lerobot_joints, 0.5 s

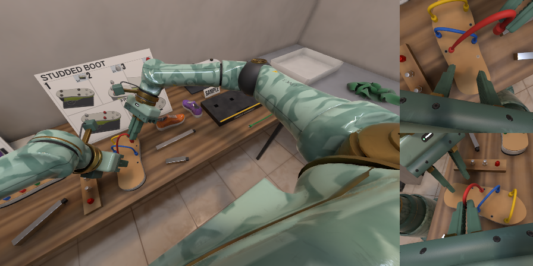R joints 86 27 -85 81 140 -75 -44, 507 -4 952, -22 67 -70, 95 31 0, 5. L joints 84 35 -89 119 85 -90 72, 464 74 906, 32 -20 -93, -64 -76 -6, 40. Torso joints 299. Base. Camera 145 -41 1327, 52 -33 -79, -54 -84 0
{"right_j1.pos": 86.4, "right_j2.pos": 27.3, "right_j3.pos": -85.4, "right_j4.pos": 81.3, "right_j5.pos": 140.5, "right_j6.pos": -74.8, "right_j7.pos": -44.4, "right_grip.pos": 5, "left_j1.pos": 84.4, "left_j2.pos": 35.3, "left_j3.pos": -89.3, "left_j4.pos": 119.0, "left_j5.pos": 85.0, "left_j6.pos": -90.3, "left_j7.pos": 72.1, "left_grip.pos": 36, "t1.pos": 299.0, "forward.pos": 0.0, "left.pos": 0.0, "turn_left.pos": 0.0}

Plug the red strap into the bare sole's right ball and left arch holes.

{"right_j1.pos": 86.0, "right_j2.pos": 27.3, "right_j3.pos": -85.4, "right_j4.pos": 81.3, "right_j5.pos": 140.0, "right_j6.pos": -74.5, "right_j7.pos": -44.6, "right_grip.pos": 0, "left_j1.pos": 84.4, "left_j2.pos": 35.0, "left_j3.pos": -89.4, "left_j4.pos": 118.9, "left_j5.pos": 84.8, "left_j6.pos": -90.3, "left_j7.pos": 72.3, "left_grip.pos": 36, "t1.pos": 299.0, "forward.pos": 0.0, "left.pos": -0.1, "turn_left.pos": 0.0}
